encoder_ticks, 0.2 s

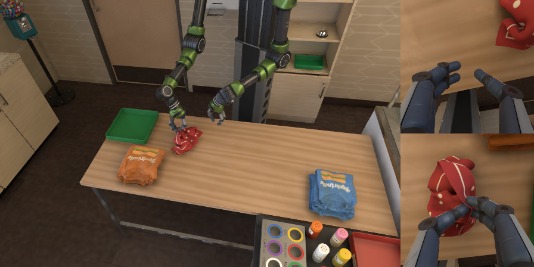R joints -11 18 58 40 -80 61, 565 -56 99, 20 6 -98, 44 -90 3, 0, tips 0 -5 140, 12 5 144, -12 7 144. L joints -15 -12 94 39 -69 103, 378 73 102, 0 0 -100, 14 -99 0, 22, tips 0 20 146, 12 -19 147, -12 -19 147. Torso joints 843. Base. Camera 1240 780 1190, -49 -48 -73, -65 76 -6
1928,2257,2702,2507,1139,2739,0,0,-5,140,12,5,144,-12,7,144,1875,1916,3114,2494,1264,3220,22,0,20,146,12,-19,147,-12,-19,147,843,0,0,2048

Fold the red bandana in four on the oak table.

1952,2254,2717,2484,1132,2735,0,0,14,129,12,-11,135,-12,-11,135,1875,1916,3114,2494,1264,3220,22,0,19,146,12,-19,147,-12,-19,147,843,0,0,2048
